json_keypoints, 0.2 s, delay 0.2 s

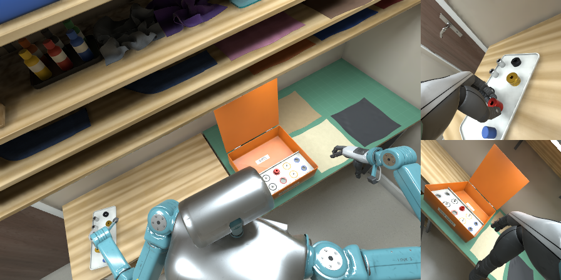R 471 -327 263, 0 0 -100, 63 78 0, 96, tips 15 -12 123, 21 106 124, 4 106 125. L -50 666 32, 0 0 -100, 10 -99 0, 17, tips 15 -31 124, 21 -63 126, 4 -62 125. Base. Camera -56 -77 1178, 48 29 -83, 29 -94 -16
{"right": {"points": [470.9, -327.6, 382.6, 434.1, -372.3, 262.5, 507.1, -282.2, 262.6], "thumb": [15.0, -12.0, 123.1], "index": [21.2, 105.6, 124.3], "middle": [4.0, 106.3, 125.3]}, "left": {"points": [-49.5, 666.5, 151.5, -48.1, 648.0, 31.5, -51.9, 684.4, 31.5], "thumb": [14.6, -30.8, 124.4], "index": [20.9, -62.6, 125.7], "middle": [3.9, -62.1, 125.1]}, "base": [0.0, 0.0, 0.000]}

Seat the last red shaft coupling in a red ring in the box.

{"right": {"points": [470.7, -327.8, 382.6, 434.0, -372.3, 262.4, 507.2, -282.3, 262.7]}, "left": {"points": [-49.5, 666.5, 162.5, -49.0, 655.5, 42.5, -51.2, 676.9, 42.4], "thumb": [16.6, -50.7, 118.5], "index": [20.8, -48.7, 120.7], "middle": [4.2, -57.1, 122.6]}, "base": [-0.1, 0.0, 0.000]}
